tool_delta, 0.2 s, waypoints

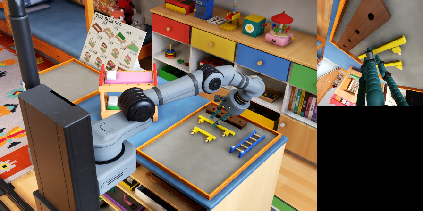R 267 1068 1488, -39 84 37, 61 54 -58, 32. Base. Camera 1106, 0 55 83, 100 -1 0

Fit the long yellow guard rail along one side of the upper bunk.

R501505507500500500497 B500500500
